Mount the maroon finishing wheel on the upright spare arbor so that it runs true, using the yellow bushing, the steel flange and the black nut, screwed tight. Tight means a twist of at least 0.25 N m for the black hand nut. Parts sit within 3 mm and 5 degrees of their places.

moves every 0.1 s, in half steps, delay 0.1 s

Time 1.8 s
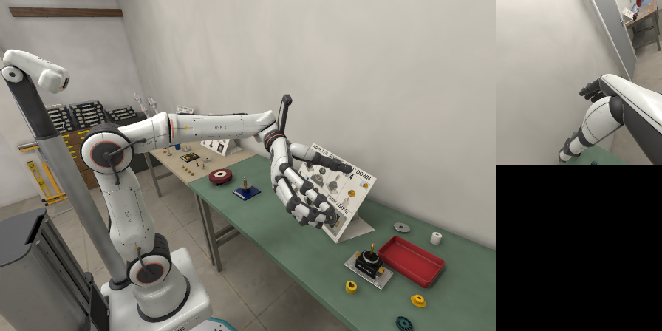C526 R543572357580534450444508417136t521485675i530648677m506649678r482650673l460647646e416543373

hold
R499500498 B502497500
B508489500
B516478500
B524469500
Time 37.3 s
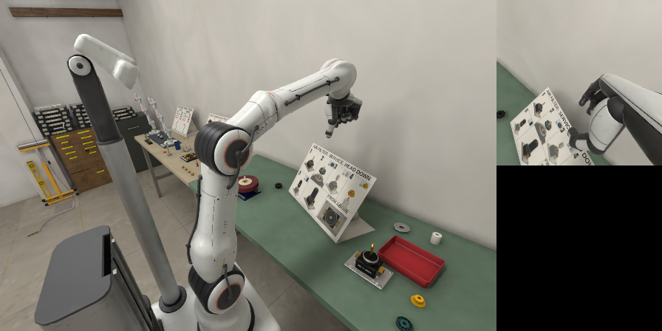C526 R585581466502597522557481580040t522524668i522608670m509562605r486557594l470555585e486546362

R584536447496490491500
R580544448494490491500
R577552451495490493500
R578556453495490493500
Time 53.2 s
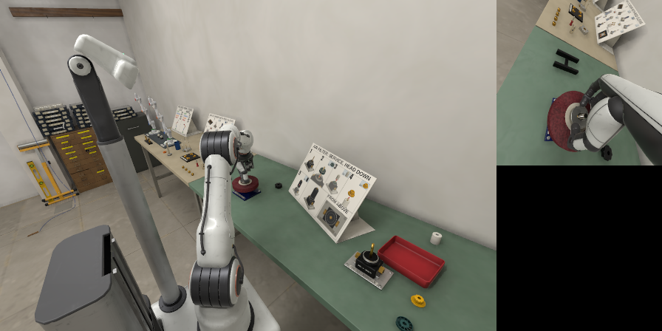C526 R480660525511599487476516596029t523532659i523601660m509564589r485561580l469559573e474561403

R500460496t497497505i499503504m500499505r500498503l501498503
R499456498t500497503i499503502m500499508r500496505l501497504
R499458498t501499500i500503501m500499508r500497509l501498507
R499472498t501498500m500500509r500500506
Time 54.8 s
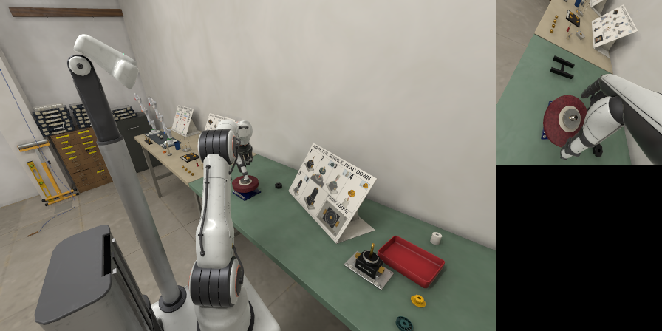C526 R480650525511598487476516596096t521486676i522646677m509561605r486557593l470555585e474560401

hold
hold
R501496497t500504501i500499500
R507492497506498500500t500509501i500494501
R517488495515498500500t500514501i500489501
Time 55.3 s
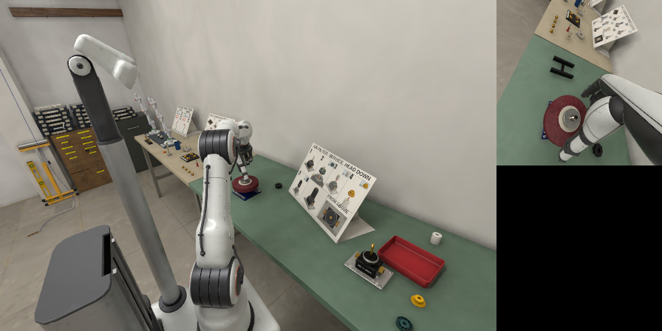C526 R480650525511598487476516596097t521485675i522646677m509561605r486557593l470556585e474560401

R532488494526496500500t500512501i500492500
R545490495534494499500i500494499
R554496495532494498500i500493499
R558500498528496500500t500502498i500491499
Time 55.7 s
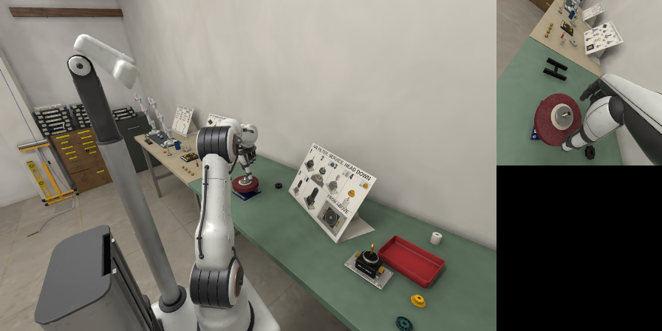C526 R488648526512599508472496596074t522501678i522632679m509561605r486557594l470556585e477554391

R565506502523496499500t500508499i500490499
R586512504513496499500t500510500i500488500
R601520509503494501500t500511500i500487500
R602528513491494506500t500511500i500487500
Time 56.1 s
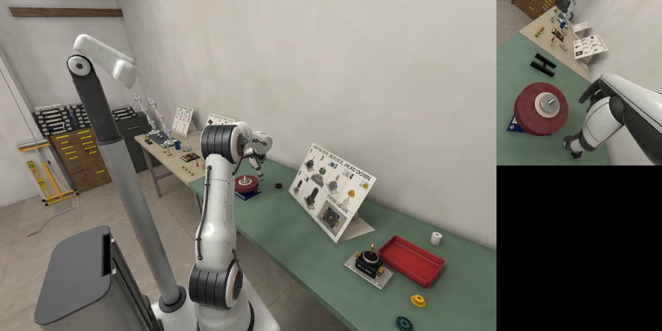C526 R502649527512597521469484594062t522508677i522620678m509561605r486557594l470556585e481554391

R595534516484494509500t500510500i500490500
R579538513477494512500t500510500i500495500
R563540511475496512500t500510500i500497500
R543538506482500509500t500504500i500494500m500500499l500500499
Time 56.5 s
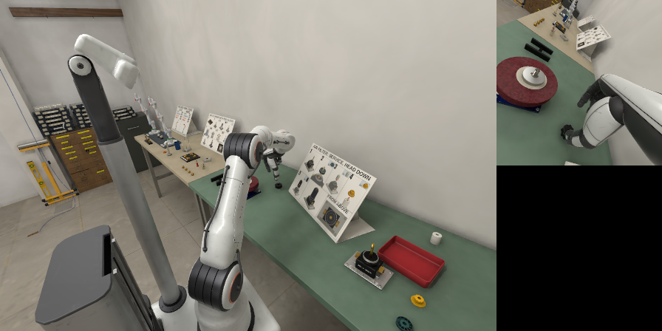C526 R522657530505599510464493593042t522520677i522606678m509561605r486557594l470556585e494566404

R522530502491500504500t500499500i499500500m500501500l501500500
R508512499496500502500t500502500i500501500
R501500497m500500501
hold
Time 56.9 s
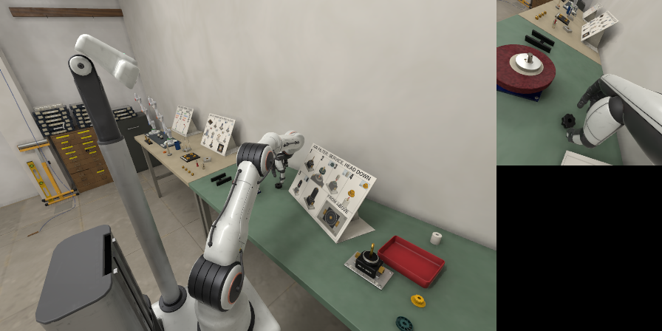C526 R529664531499600499464500593038t522524677i521605678m509562605r486557594l470556585e500577411

hold
R500510500
R500524500
R499534498500502500500
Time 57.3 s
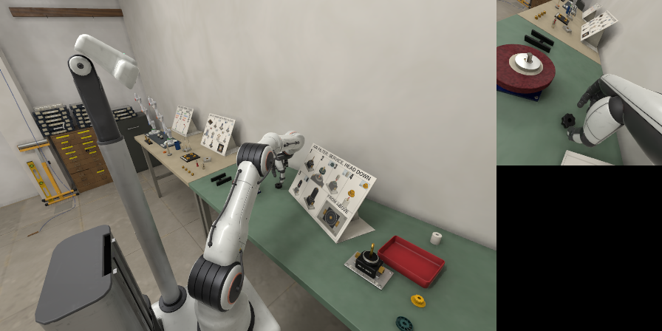C526 R529665531500600500464500593035t522527677i522605678m509562606r486557594l470556585e500577411

R499536498
R501534497
R499526498
R499512498
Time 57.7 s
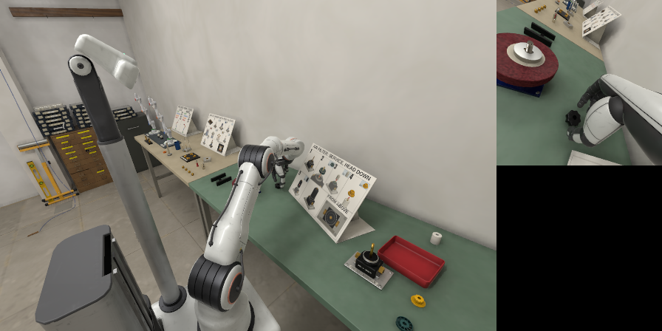C526 R529673531499600499465501594035t522527677i522605678m509562606r486557594l470556585e501579413

R498504496
hold
hold
hold
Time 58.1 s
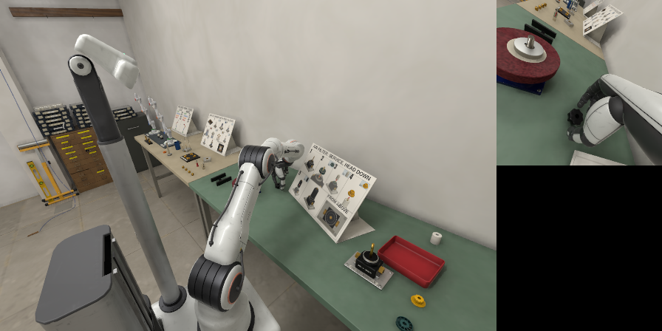C526 R529675531500600500465500594035t522527677i522605678m509562606r486557594l470556585e501580413

R499500498t500506500i500495500
R499504498t500512500i500490500
R499504498t500512500i500489500
Rt500511500i500489500
Rt500499500i500499500
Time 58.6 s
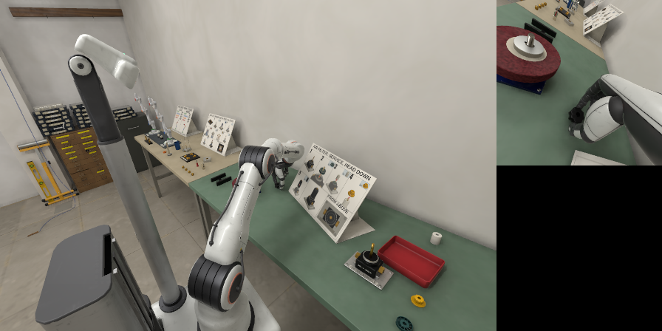C526 R529676531500600500465500594020t522538677i522596678m509561606r486557594l470556585e501580414

Rt500504498i500495498m500500498r500500499l500500499
Rt501510497i501490497m500499495r500500496l500500496
Rt501515496i501487496l501500496
Rm500500495r500500496l501501496
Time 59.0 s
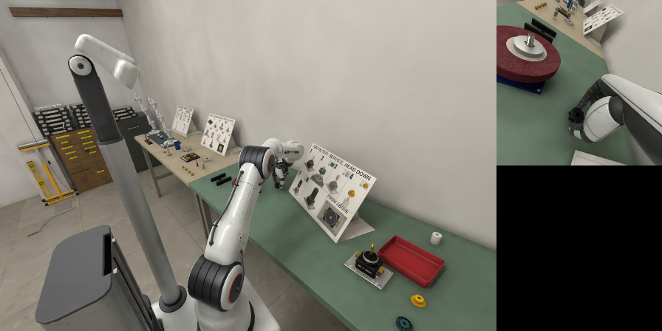C526 R529677531500600500465500594019t522538676i522595678m509561601r486557590l470556582e501580414

Rt501515497i502487497m500500495r500500496l501501496
R498482496r500501496
R498468496m500500496r500501496l500501497
R499462498i501486497m500500496r500501496l500501497
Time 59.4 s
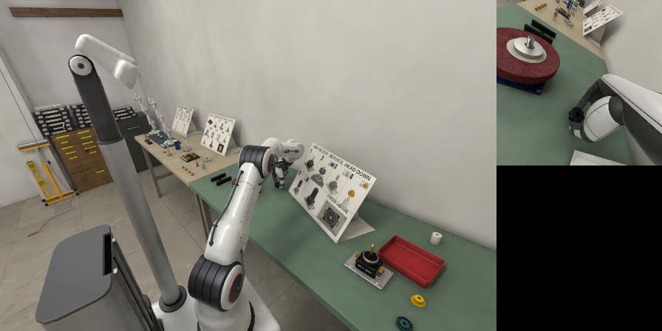C526 R529674531500600500465500594018t522539676i522595678m509561597r486557586l470557578e501579413

R499468498
R499476498t501513497m500501496r500501496l500501497
hold
hold
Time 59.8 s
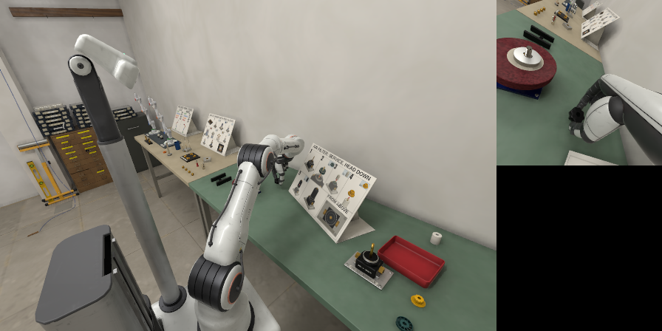C526 R529669531500600500465500594019t522539676i521595678m509562591r486558581l469558574e500578412

Rt500513497m500502498r499502499l500501498
hold
hold
R485482495500494500500r500502499
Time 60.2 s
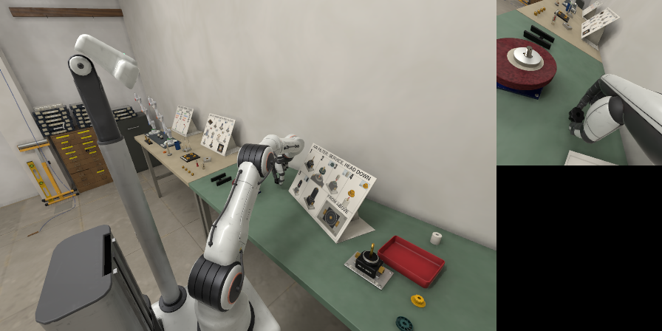C526 R529669531500600500465500594020t521539676i521595678m509564589r486560580l469559572e500578412

R467466492500488500500
R444450490502482499500
R426442489500476500500
R415438487500472500500
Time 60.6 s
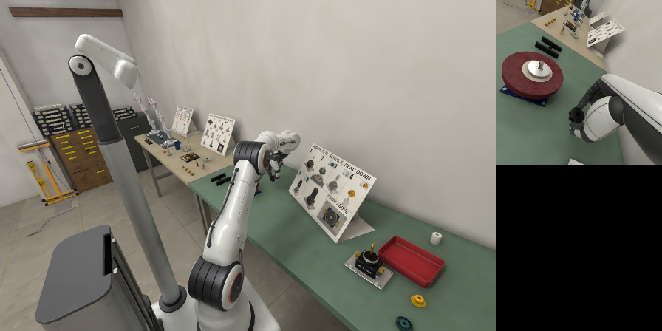C526 R518660530500600500453500588020t521539676i521595678m509564589r486561579l469559572e496573410

R412442486499470503500
R412446484499470503500
R408450486499472503500
R403458485499472503500
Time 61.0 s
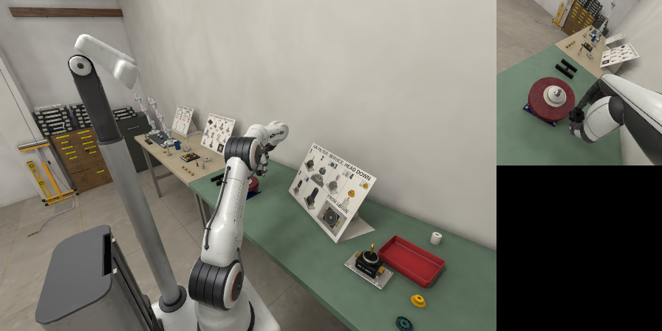C526 R498648527500600501434499575020t521539676i521595678m509564589r486561579l469559572e489568408

R410472487496474502500
R433492490496482502500
R458508493499490503500
R483512494
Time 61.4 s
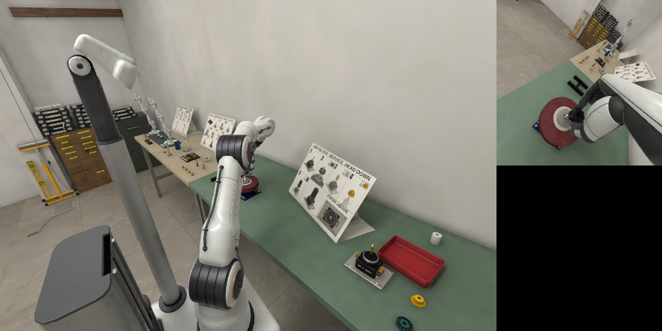C526 R484645525500600500425500566020t521539676i521595678m509564589r486561579l469559572e485567408

hold
hold
hold
hold
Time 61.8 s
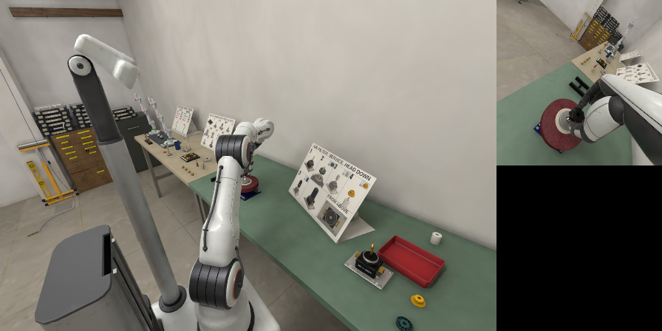C526 R482647525499600500424500565020t521539676i521595678m509564589r486561579l469559572e484567408

R497504499499500503500
R495512498497500503500
R497514497
R499508498498500501500
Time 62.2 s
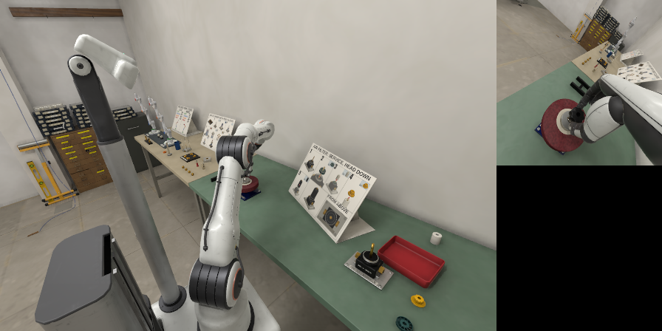C526 R482649525498600498424499565020t521539676i521595678m509564589r486561579l469559572e485568409

R499504498
hold
hold
R498496496
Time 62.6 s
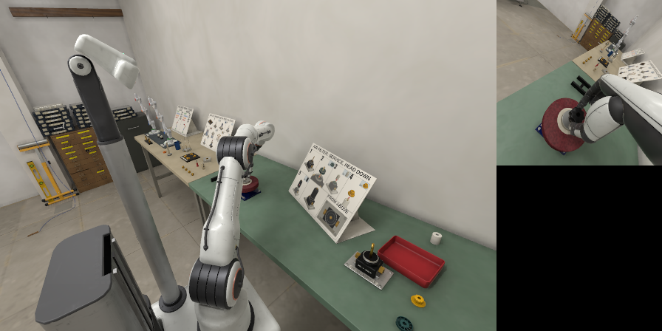C526 R482650525497600497424500565020t521539676i521595678m509564589r486561579l469559572e485569410

hold
hold
R499504498
R499512498499500503500
R499514498
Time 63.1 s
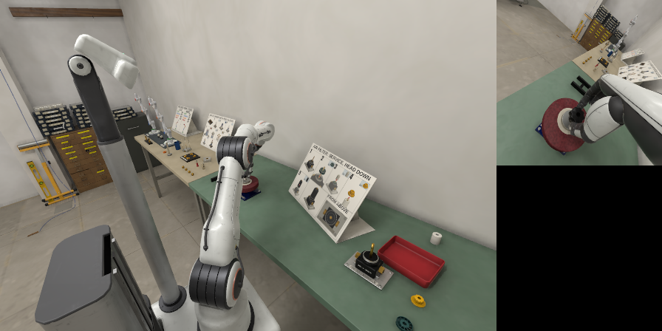C526 R482650525497600497424500565020t521539676i521595678m509564589r486561579l469559572e485569410

R498510496500506500500
R498504496500532500500
R498500496500562500500
R498500494502572499500
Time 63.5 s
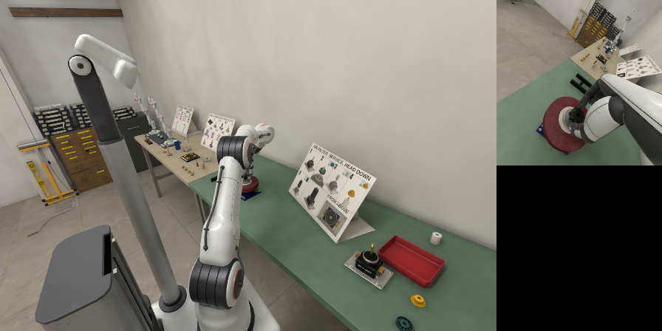C526 R482653525496600497431500573020t520538676i521595678m509564589r486561579l469559572e484567408

R498500494502562499500
R498500496501550497500
R498502496501548497500
R498502494501548497500
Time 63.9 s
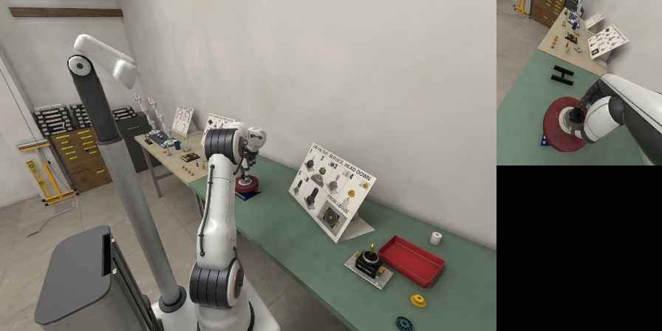C526 R482653525495600499477500597020t519538676i521595678m509564589r486561579l469559572e477557396

R498500494501546497500
R498502496499542498500
R498502496499540498500
R498502494498540496500t504514497
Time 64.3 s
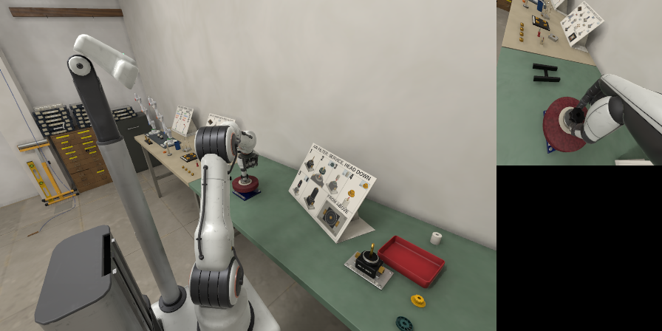C526 R482653525494600500507500600020t519538676i521595678m509564589r486561579l469559572e474555393

R498502494498540496500
R498502496499534498500
R498500496499518498500
hold
